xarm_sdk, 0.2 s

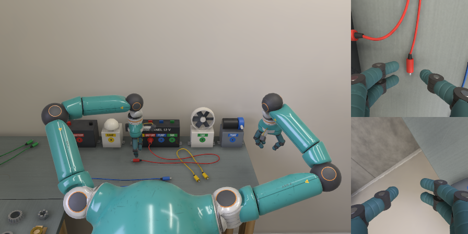R 471 -388 138, 28 -11 -95, 38 92 0, 32, tips 0 -25 145, 12 24 147, -12 24 146. L 451 156 60, 1 0 -100, -99 -15 -1, 30, tips 0 24 146, 12 -23 147, -12 -23 147. Base. Camera -678 -172 905, 86 12 -50, 15 -99 1
right.set_servo_cartesian([470.7, -388.3, 137.9, 179.7, 17.5, 157.4])
right.set_gripper_position(216)
right.move_thumb(0.0, -25.2, 145.4)
right.move_index(11.5, 23.9, 146.5)
right.move_middle(-11.5, 23.9, 146.3)
left.set_servo_cartesian([450.6, 155.5, 60.5, -179.4, 0.2, -81.3])
left.set_gripper_position(205)
left.move_thumb(0.0, 24.2, 145.5)
left.move_index(11.5, -23.4, 146.5)
left.move_middle(-11.5, -23.4, 146.5)
base.move(0.0, 0.0, 0.0)

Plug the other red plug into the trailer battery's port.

right.set_servo_cartesian([470.9, -388.3, 137.7, 179.7, 17.5, 157.4])
right.set_gripper_position(217)
right.move_thumb(0.0, -25.9, 145.8)
right.move_index(11.5, 25.1, 146.8)
right.move_middle(-11.5, 23.9, 146.1)
left.set_servo_cartesian([450.2, 152.8, 33.8, -179.5, 0.2, -78.2])
left.set_gripper_position(151)
left.move_thumb(0.0, 17.8, 143.9)
left.move_index(11.5, -18.7, 145.5)
left.move_middle(-11.5, -18.7, 145.5)
